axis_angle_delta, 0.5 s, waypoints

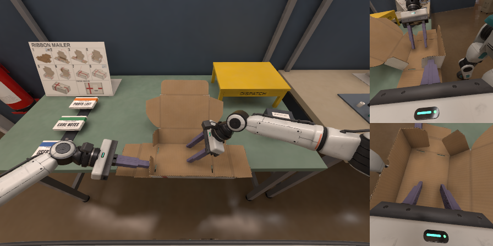R 448 -23 19, -1 58 -81, 100 2 1, 59. L 377 148 59, 6 -88 -47, -100 -7 0, 0. Base. Head 0 50. Camera 146 0 578, 65 0 -76, 0 -100 0

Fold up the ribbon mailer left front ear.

right position: -0.6 -0.1 -1.3; rotation: -0.82 0.17 0.54 1.0; gripper: 6.0
left position: -1.6 -5.8 -2.5; rotation: -0.13 -0.28 0.95 0.4; gripper: 0.0
head: -0.1 0.0
